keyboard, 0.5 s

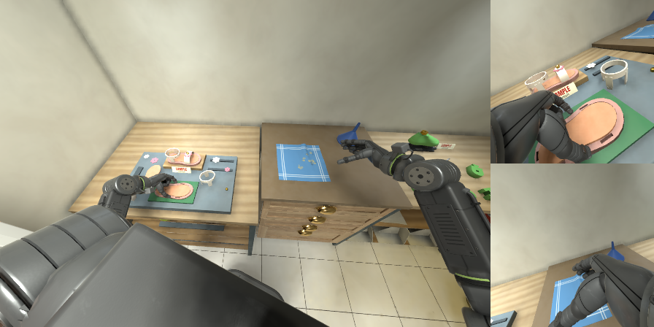R 313 384 361, -75 55 37, 46 5 88, 81, tips 13 -10 103, 18 89 104, 3 90 105, -11 90 102, -24 88 86. L -315 612 358, 34 94 -4, -13 1 -99, 39, tips 12 -4 105, 13 -75 105, 5 -36 62, -8 -34 55, -18 -33 50. Base. Camera 665, 0 78 63, 100 0 0

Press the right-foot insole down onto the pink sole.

L> r4 x20 thumb 0 -15 0 index -1 12 0
